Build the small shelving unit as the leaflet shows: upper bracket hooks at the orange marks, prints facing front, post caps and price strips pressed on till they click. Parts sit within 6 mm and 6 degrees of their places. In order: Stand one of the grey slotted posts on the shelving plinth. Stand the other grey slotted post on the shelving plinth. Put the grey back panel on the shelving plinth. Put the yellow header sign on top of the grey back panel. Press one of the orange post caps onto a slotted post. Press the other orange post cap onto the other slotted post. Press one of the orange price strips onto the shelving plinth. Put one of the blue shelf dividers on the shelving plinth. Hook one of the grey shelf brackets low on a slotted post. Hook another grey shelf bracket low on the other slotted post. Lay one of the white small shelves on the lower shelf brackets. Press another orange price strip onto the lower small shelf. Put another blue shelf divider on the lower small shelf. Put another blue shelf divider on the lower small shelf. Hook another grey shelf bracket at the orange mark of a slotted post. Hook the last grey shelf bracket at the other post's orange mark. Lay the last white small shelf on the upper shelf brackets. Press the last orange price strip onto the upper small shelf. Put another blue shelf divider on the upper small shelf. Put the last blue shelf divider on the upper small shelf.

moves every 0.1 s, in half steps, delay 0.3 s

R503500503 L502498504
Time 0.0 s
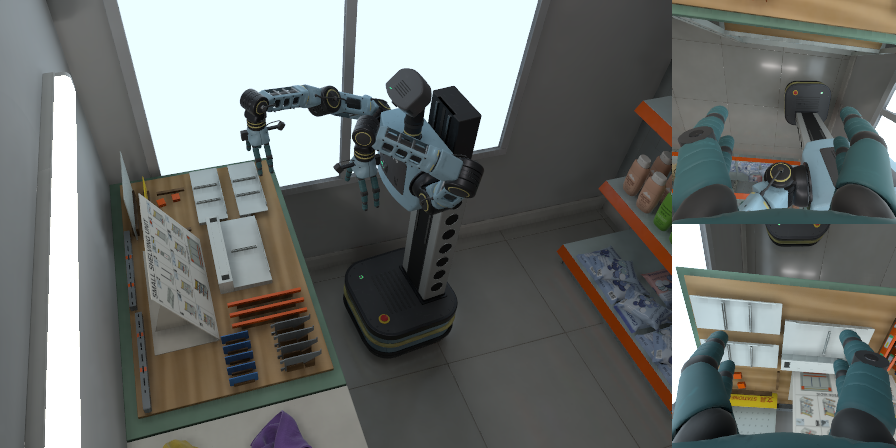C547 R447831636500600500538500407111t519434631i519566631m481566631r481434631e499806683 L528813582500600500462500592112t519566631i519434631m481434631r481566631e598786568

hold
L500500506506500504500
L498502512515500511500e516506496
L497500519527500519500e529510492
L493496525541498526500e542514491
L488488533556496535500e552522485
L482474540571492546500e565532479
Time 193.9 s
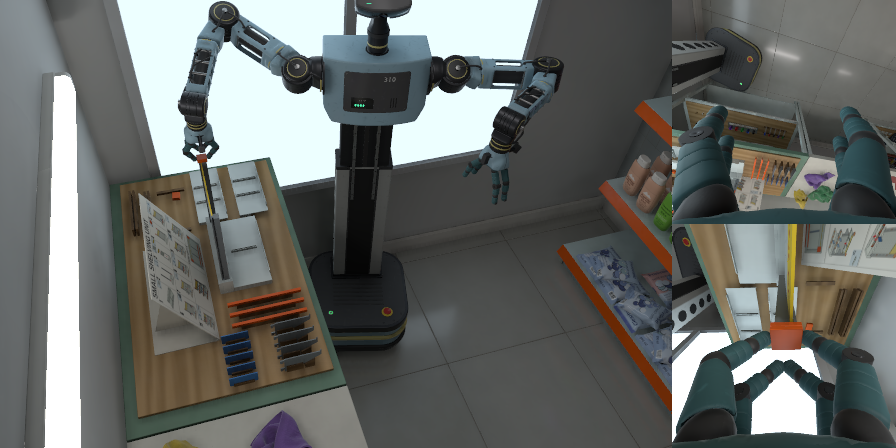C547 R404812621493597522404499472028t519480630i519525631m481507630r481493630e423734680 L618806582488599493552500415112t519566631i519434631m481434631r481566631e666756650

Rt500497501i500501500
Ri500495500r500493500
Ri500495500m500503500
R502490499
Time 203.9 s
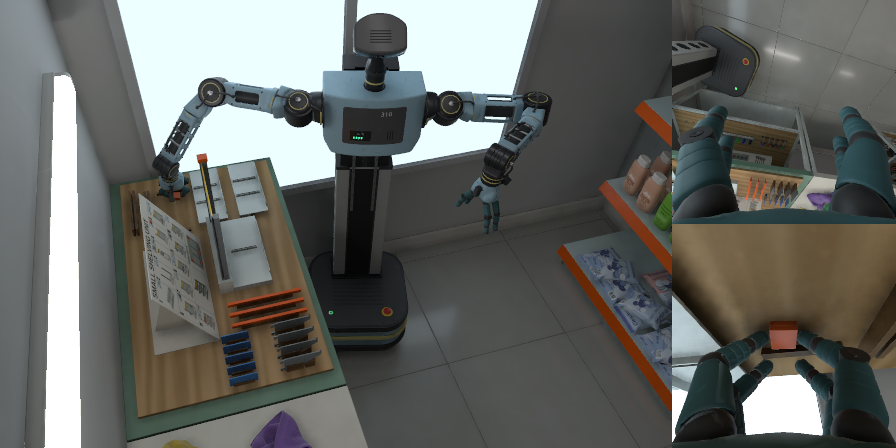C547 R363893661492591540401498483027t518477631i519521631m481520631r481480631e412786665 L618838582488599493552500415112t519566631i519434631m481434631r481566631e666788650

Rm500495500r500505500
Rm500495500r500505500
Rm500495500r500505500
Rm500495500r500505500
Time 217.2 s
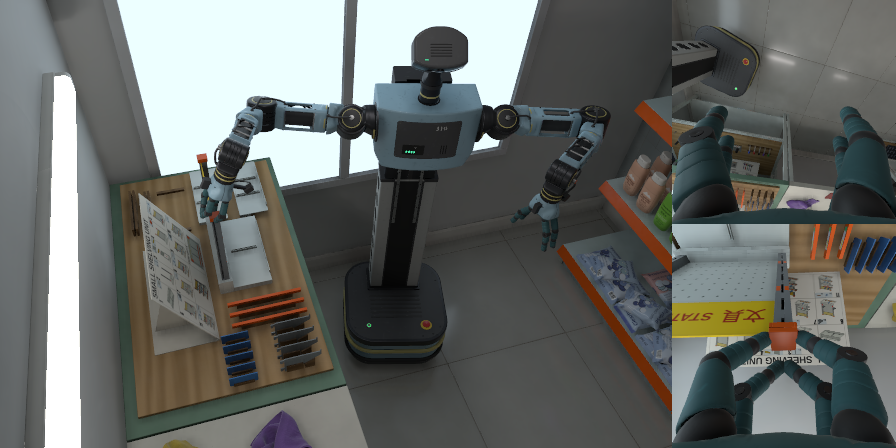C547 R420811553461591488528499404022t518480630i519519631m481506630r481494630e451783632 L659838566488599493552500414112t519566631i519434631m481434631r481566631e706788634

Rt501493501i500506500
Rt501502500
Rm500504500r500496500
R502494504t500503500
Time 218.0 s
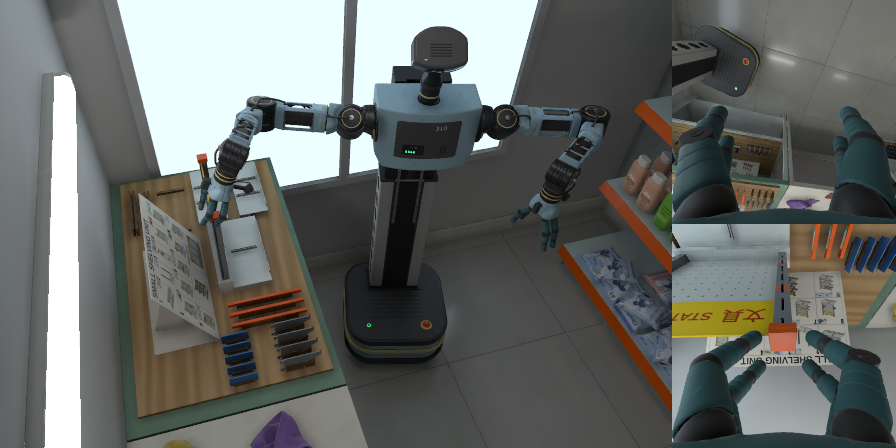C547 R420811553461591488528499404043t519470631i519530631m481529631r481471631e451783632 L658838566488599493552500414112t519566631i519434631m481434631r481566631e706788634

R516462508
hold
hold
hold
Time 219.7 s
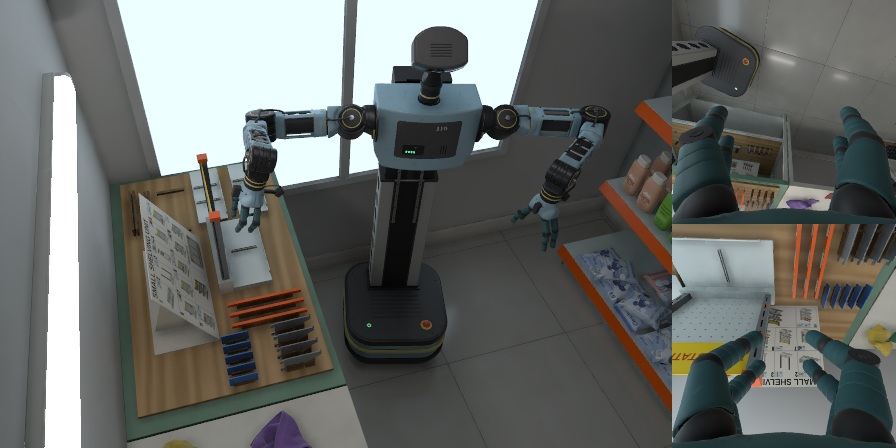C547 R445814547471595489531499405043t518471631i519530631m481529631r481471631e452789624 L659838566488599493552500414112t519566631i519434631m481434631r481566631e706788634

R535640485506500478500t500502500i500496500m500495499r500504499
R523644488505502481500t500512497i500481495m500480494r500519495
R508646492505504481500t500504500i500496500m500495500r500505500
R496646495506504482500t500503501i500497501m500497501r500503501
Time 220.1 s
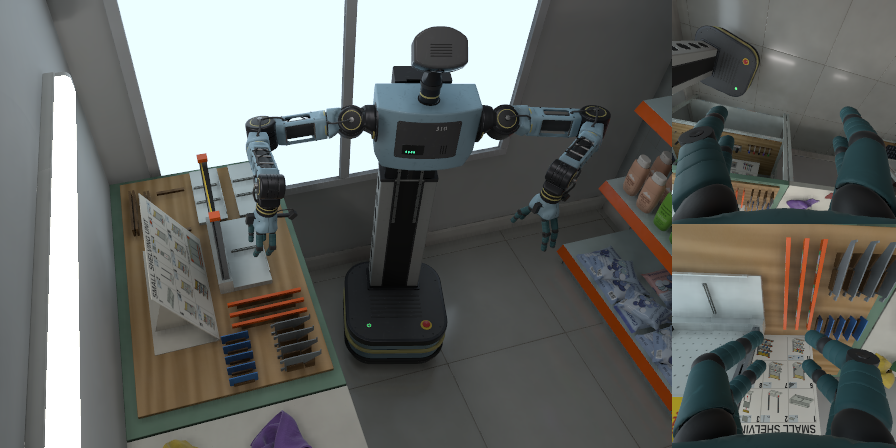C547 R456835542482598493532499405039t518473631i519528631m481527631r481473631e452793621 L659838566488599493552500414112t519566631i519434631m481434631r481566631e706788634

R488642496504504483500t500501502i500500502m500502502r500499502
R484636498505504485500t500503501m500500501
R484614498504504488500t500511496i500483494m500483494r500517494
R486588502t500501500i500499500m500499500r500501500
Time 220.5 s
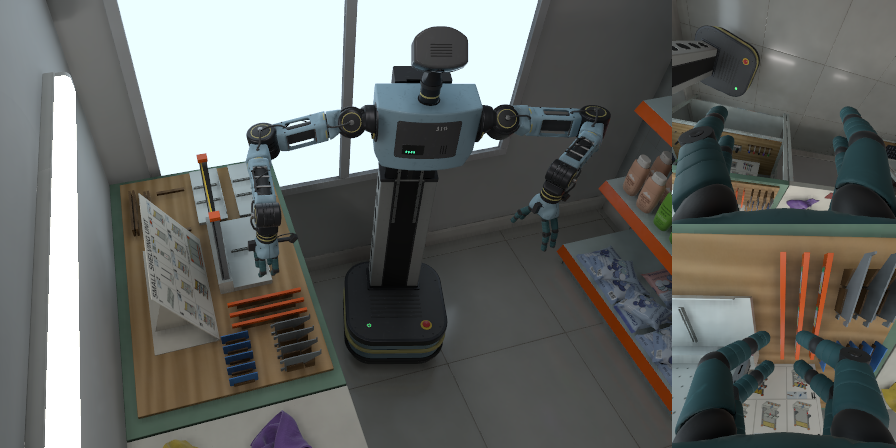C547 R457858541493600497531499405026t518478631i519521630m481519630r481480630e453799619 L659838566488599493552500414112t519566631i519434631m481434631r481566631e706788634

R490554502500502496500t500499501m500502501r500498501
Rt500496502
R499508503
hold
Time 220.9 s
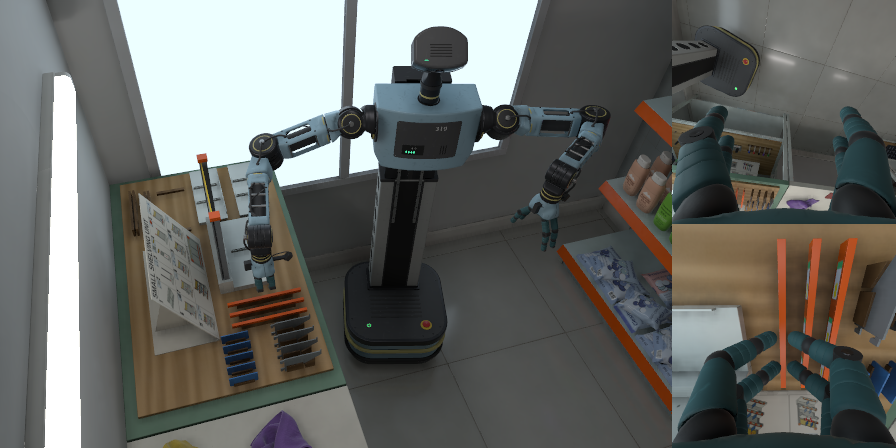C547 R455876540500600500529500404012t518484630i519513629m481512629r481488629e456807616 L658838566488599493552500414112t519566631i519434631m481434631r481566631e706788634

hold
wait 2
R501514502
R501528502
R501542502
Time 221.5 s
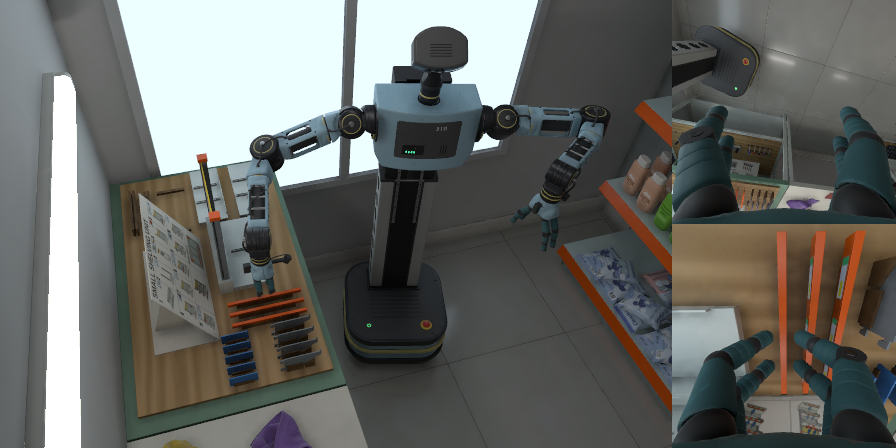C547 R455878540500600499528499404020t518481631i519518631m481518631r481482631e456808616 L659838566488599493552500414112t519566631i519434631m481434631r481566631e706788634

R499546503501500502500
R499544503
R501538502
R501524502
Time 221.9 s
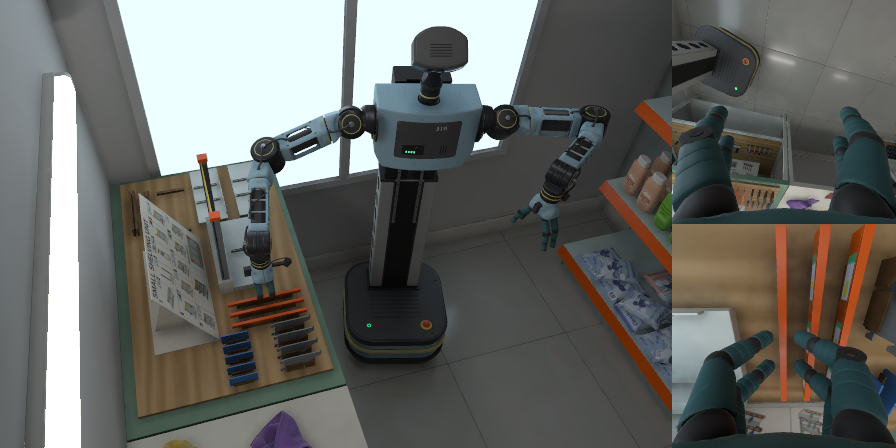C547 R455883540500600500528500404020t518481631i519518631m481518631r481482631e457809615 L659838566488599493552500414112t519566631i519434631m481434631r481566631e706788634

R501512502
hold
Rt500505500i500496500m500495500r500505500
hold
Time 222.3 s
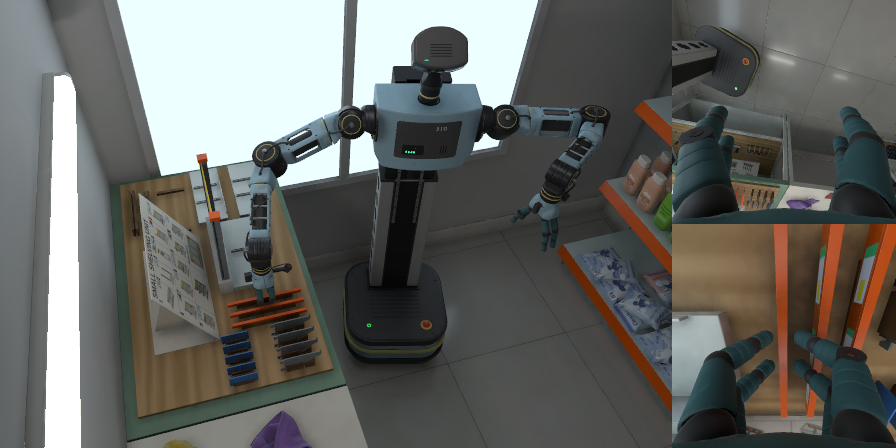C547 R455889540500600500528500404020t518481631i519518631m481518631r481482631e458813614 L658838566488599493552500414112t519566631i519434631m481434631r481566631e706788634

Rt500505500i500496500m500495500r500505500
Rt500505500i500496500m500495500r500505500
Rt500505500i500496500m500495500r500505500
Rt500505500i500496500m500495500r500505500
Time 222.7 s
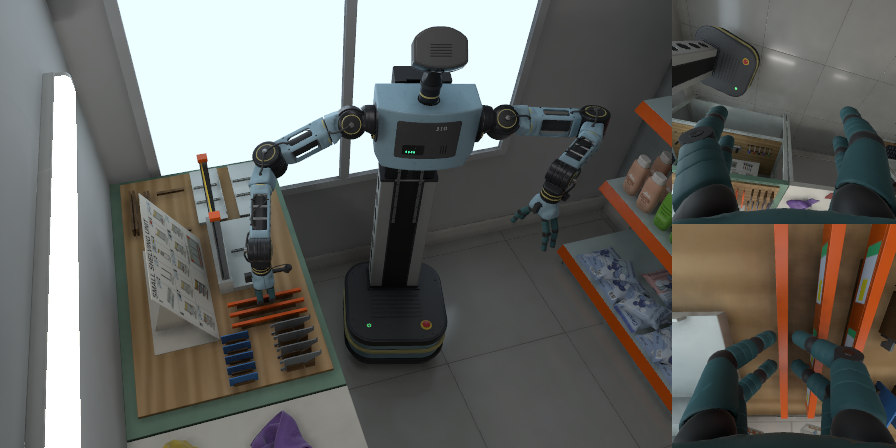C547 R455889540500600500528500404013t518485631i519515631m481515631r481485631e458813614 L659838566488599493552500414112t519566631i519434631m481434631r481566631e706788634

Rt500500499i500496501m500499500r500501500
Rt500506497i500493497m500491496r500508496
Rt500517491i500477487m500474485r500525486
Rt500527484i500464474m500462473r500537473
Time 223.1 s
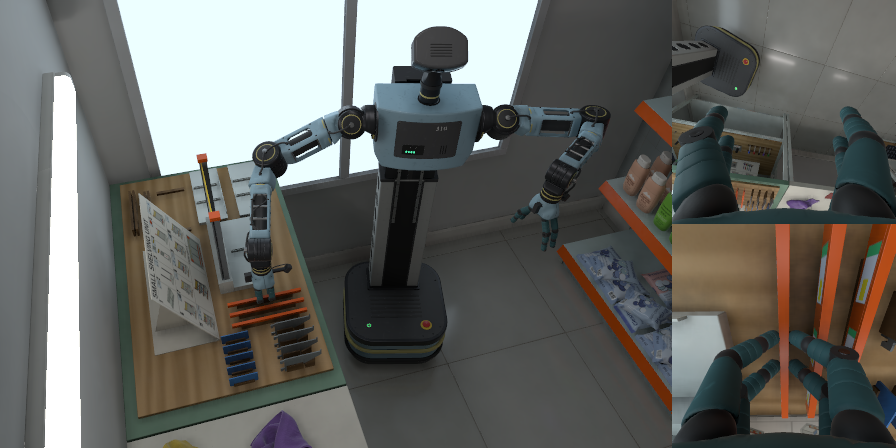C547 R455889540500600500528500404007t518489632i519512631m481512632r481489632e458813614 L659838566488599493552500414112t519566631i519434631m481434631r481566631e706788634

Rt500529482i500462471m500460469r500540469
hold
R501494502t500527483r500539470
R501480502e496486500
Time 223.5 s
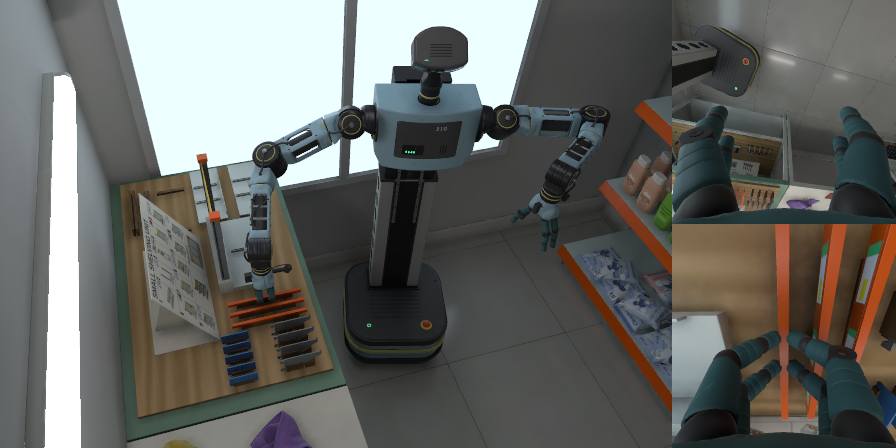C547 R454890540500600500528500404003t518490630i519510630m481510631r481490630e458813614 L658838566488599493552500414112t519566631i519434631m481434631r481566631e706788634

R501462502
R501452502
R501452502
R501464502
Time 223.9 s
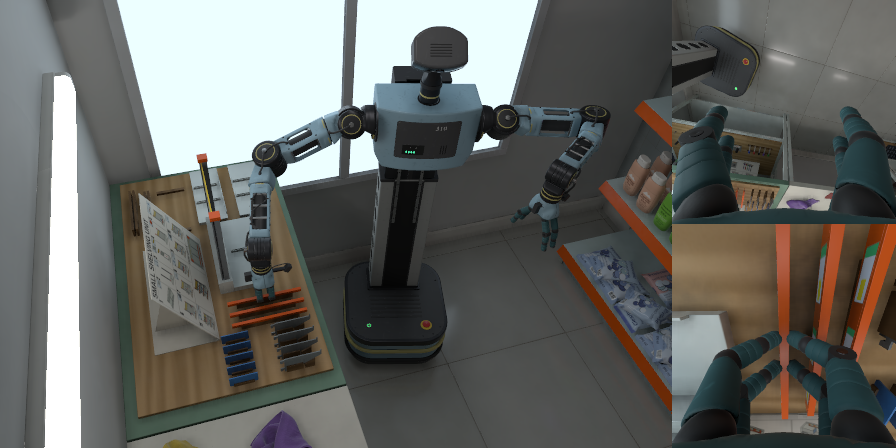C547 R454888540499600500528500404003t518491630i519510630m481510631r481491630e458812614 L658838566488599493552500414112t519566631i519434631m481434631r481566631e706788634

hold
hold
hold
hold
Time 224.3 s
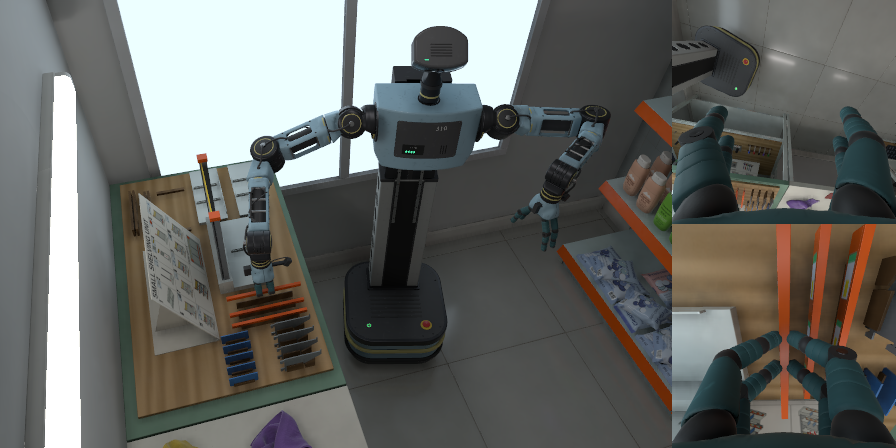C547 R455881540499600500528500404003t518491630i519510630m481510631r481491630e456808615 L659838566488599493552500414112t519566631i519434631m481434631r481566631e706787634

R513484516500508500500
R528466532500518500500
R548446552498530501500
R562430570500538500500
R573418580500544500500
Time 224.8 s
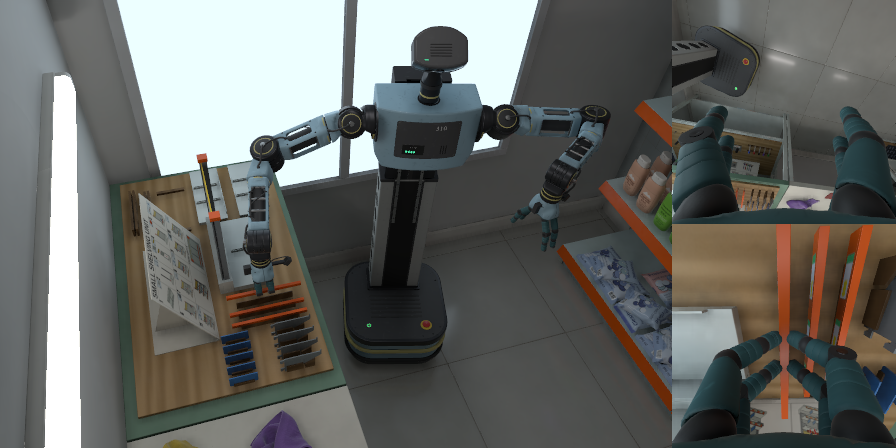C547 R455880541499600500527500404003t518491630i519510630m481510631r481491630e456808615 L658838566488599493552500414112t519566631i519434631m481434631r481566631e706787634

R577414585501548497500t500526484i500462470
R577414587501550497500
R576418588501550497500
R569426586501550497500
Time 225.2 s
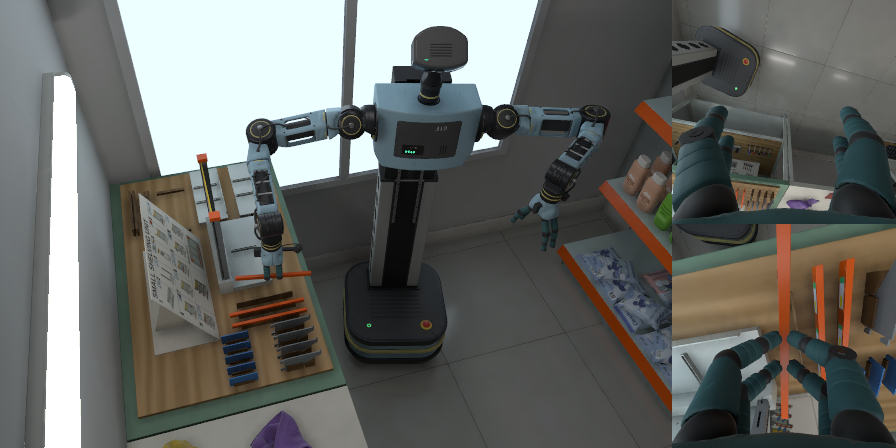C547 R463870550498600499509499400003t518491630i519510630m481510631r481491630e452795624 L658838566488599493552500414112t519566631i519434631m481434631r481566631e706787634

R557436585501550497500e518418558
R542452580501550497500e520430559
R529468575501550497500
R513486568502550499500
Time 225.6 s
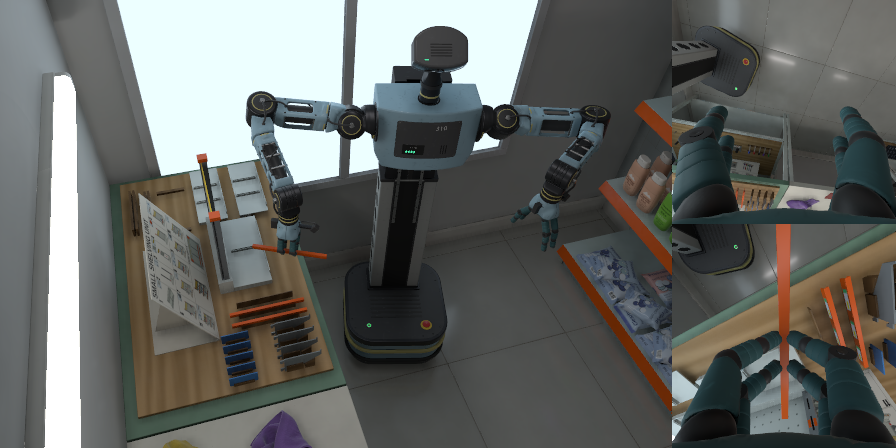C547 R475857563498600498481498402003t518491630i519510630m481510631r481491630e452778633 L659838566488599493552500414112t519566631i519434631m481434631r481566631e706788634

R498500564502550499500
R482518560502550499500
R467532555499550498500
R452550551499550498500
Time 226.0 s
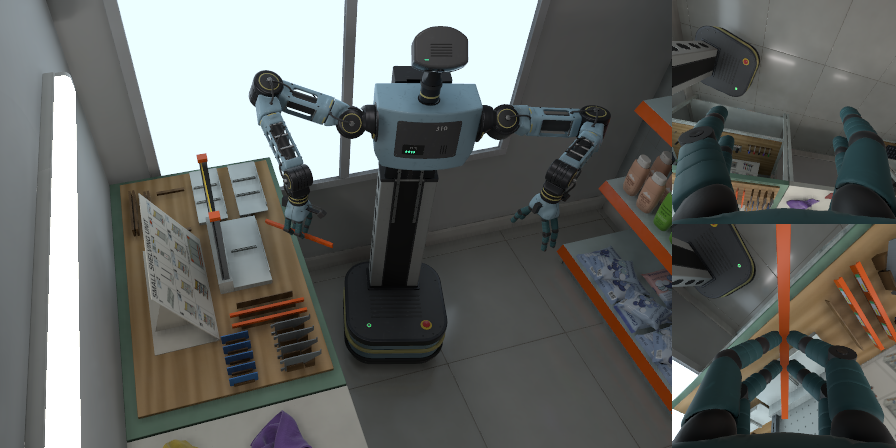C547 R481850575498600499455498411003t518491630i519510630m481510631r481491630e456767642 L659838566488599493552500414112t519566631i519434631m481434631r481566631e706788634

R438564548500550500500
R428576545500550500500
R423582543501548502500
R422584541499548503500
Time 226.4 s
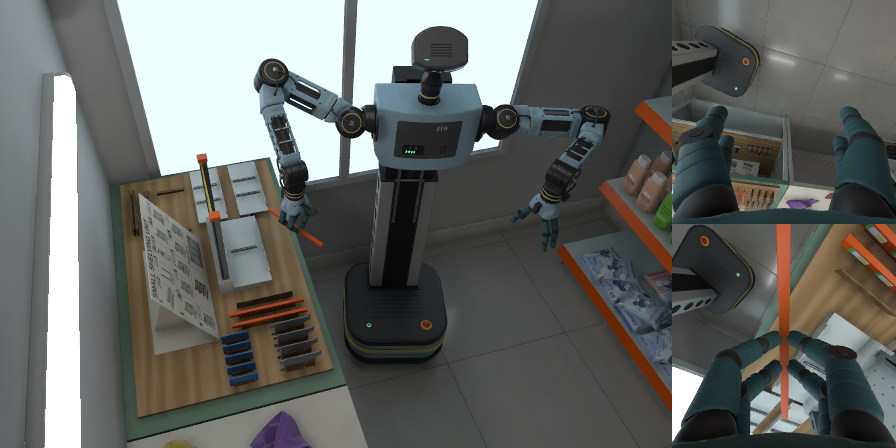C547 R477855584498600499431498427003t518491630i519510630m481510631r481491630e459761648 L659838566488599493552500414112t519566631i519434631m481434631r481566631e706788634

R422584541499548503500
R427580537499544503500
R431574531499536503500
R443566519499524503500
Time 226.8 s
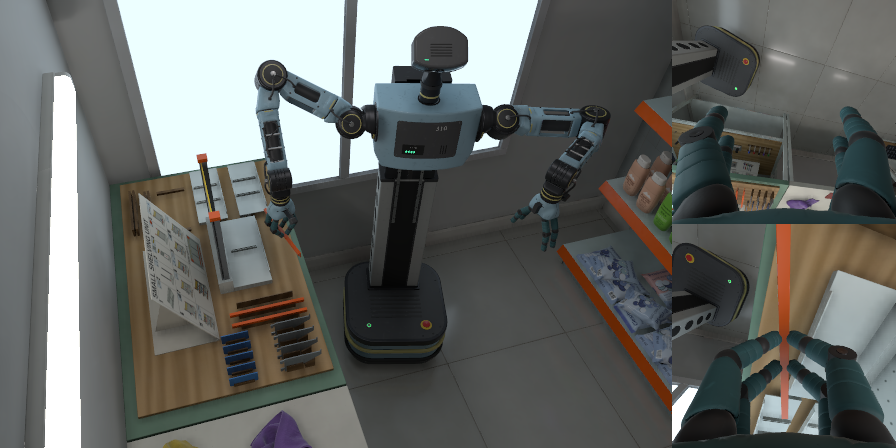C547 R464868591498600500414499449003t518491630i519510630m481510631r481491630e459761647 L659838566488599493552500414112t519566631i519434631m481434631r481566631e706788634

R456554508
R473536503500506500500
hold
hold
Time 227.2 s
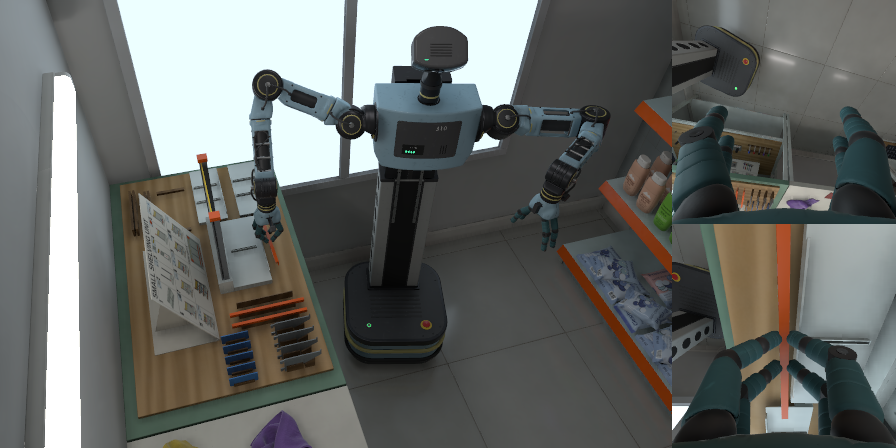C547 R453881596498600500405498469003t518491630i519510630m481510631r481491630e456766643 L658838566488599493552500414112t519566631i519434631m481434631r481566631e706788634

hold
hold
Rt500526485i500462469m500460468
hold
